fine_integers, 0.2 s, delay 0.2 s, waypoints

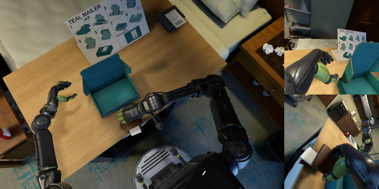R 428 1 99, 23 -2 -97, 18 98 2, 85, tips 15 -3 125, 21 96 126, 4 97 125, -12 97 122, -28 94 108. L 691 168 170, 3 -77 -64, -99 7 -13, 47, tips 15 -16 125, 21 -78 126, 4 -78 126, -13 -79 122, -27 -81 109. Base. Camera 225 81 1125, 25 -18 -95, -58 -81 1
42823,110,9889,2684,28931,17,8491,1503,-328,12466,2121,9640,12579,382,9685,12545,-1229,9698,12177,-2778,9363,10762,69091,16838,17029,16048,-18410,8897,4664,1505,-1609,12453,2124,-7797,12557,393,-7750,12556,-1278,-7874,12162,-2746,-8063,10935,0,0,0

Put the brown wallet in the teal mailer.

49737,388,11393,2868,28996,76,7031,1457,1792,12589,2087,8353,12738,381,9099,12559,-1261,9384,12144,-2838,9411,10729,69122,16829,16943,16034,-18439,9040,4666,1501,-1599,12451,2125,-7802,12556,390,-7744,12558,-1281,-7858,12159,-2752,-8047,10937,21,-2,-1
